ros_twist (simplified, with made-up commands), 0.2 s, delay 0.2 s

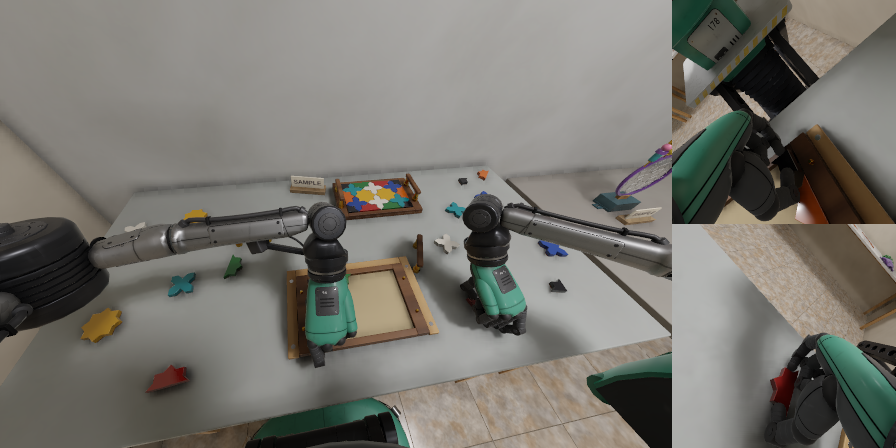R 277 -347 2, 0 0 -100, -97 -26 0, 27, tips 16 18 107, 16 76 108, 6 43 74, -10 40 66, -21 39 59. L 273 -16 19, 0 0 -100, 100 -8 0, 9, tips 18 -30 107, 18 -62 108, 6 -45 63, -10 -42 56, -22 -41 51. Base. Head -9 39. Camera 148 -13 454, 67 -12 -74, -16 -99 2

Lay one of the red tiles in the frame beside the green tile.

right_twist: {linear: {x: -0.001, y: 0.001, z: -0.002}, angular: {x: 0.00, y: 0.00, z: 0.00}}
right_gripper: {position: 0.010}
right_thumb: {thumb_x: -0.003, thumb_y: 0.011, thumb_z: -0.004}
right_index: {index_x: 0.000, index_y: -0.011, index_z: -0.008}
right_middle: {middle_x: 0.000, middle_y: 0.000, middle_z: -0.008}
right_ring: {ring_x: 0.000, ring_y: 0.000, ring_z: -0.007}
right_little: {little_x: -0.001, little_y: 0.000, little_z: -0.005}
left_twist: {linear: {x: -0.002, y: -0.002, z: -0.009}, angular: {x: 0.00, y: 0.00, z: 0.00}}
left_gripper: {position: 0.010}
left_thumb: {thumb_x: 0.000, thumb_y: 0.030, thumb_z: 0.013}
left_index: {index_x: -0.003, index_y: -0.033, index_z: 0.012}
left_middle: {middle_x: 0.000, middle_y: 0.000, middle_z: 0.000}
left_ring: {ring_x: 0.000, ring_y: 0.000, ring_z: 0.000}
left_little: {little_x: 0.000, little_y: 0.000, little_z: 0.000}
cmd_vel: {linear: {x: 0.000, y: 0.000}, angular: {z: 0.00}}
head: {pan: 0.00, tilt: 0.00}
